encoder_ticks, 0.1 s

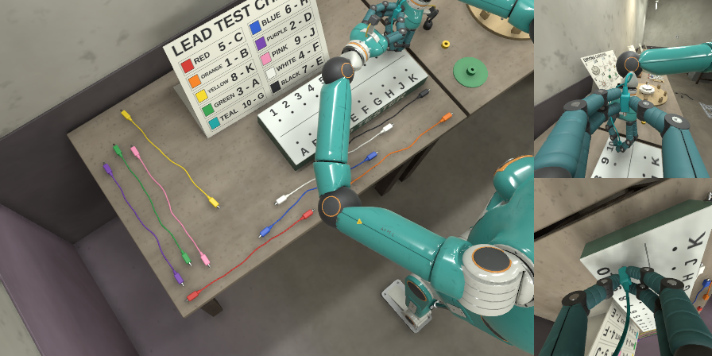R joints 91 32 -70 36 104 -76 -142, 649 -117 77, -1 35 -94, -95 30 12, 3, tips 0 -10 144, 12 12 146, -12 7 146. L joints 72 35 -37 75 117 -40 34, 629 -57 283, 26 -96 -14, -96 -26 0, 8, tips 0 16 144, 12 -10 146, -12 -9 146. Torso joints 455. Base. Camera 176 638 1351, 26 -18 -95, -59 -81 0
3088,2414,1257,2461,3233,1178,429,3,0,-10,144,12,12,146,-12,7,146,2871,2448,1622,2902,3381,1588,2434,8,0,16,144,12,-10,146,-12,-9,146,455,0,0,2048

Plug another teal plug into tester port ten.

3083,2409,1256,2456,3230,1183,426,0,0,2,139,12,-6,138,-12,5,145,2873,2449,1622,2902,3381,1587,2435,0,0,1,138,12,0,142,-12,1,142,455,0,0,2048
